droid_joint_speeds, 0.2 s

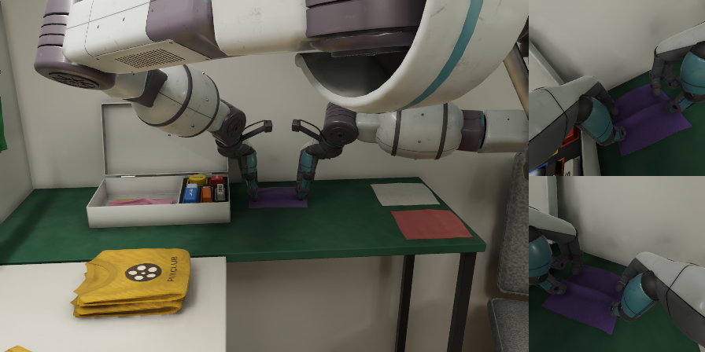R joints 58 39 -60 103 20 -72 88, 732 -130 22, 9 26 -96, 90 -43 -3, 15, tips 22 34 153, 23 85 155, 9 54 92. L joints 98 27 -112 82 66 -29 50, 782 -17 22, -13 -17 -98, -90 43 4, 17, tips 22 -33 153, 22 -88 155, 8 -54 93. Torso joints 517. Base. Camera -345 500 519, 84 -41 -35, -44 -90 -1

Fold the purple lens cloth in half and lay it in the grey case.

[-0.02, 0.00, 0.00, 0.04, -0.02, -0.02, 0.02, 0.93, 0.000, 0.006, 0.000, 0.003, -0.017, -0.001, 0.000, 0.000, 0.000, -0.01, 0.03, 0.00, 0.05, -0.05, -0.01, 0.04, 0.89, 0.001, -0.013, 0.000, 0.000, 0.000, 0.000, 0.000, 0.000, 0.000, 0.000, 0.000, 0.000, 0.00]
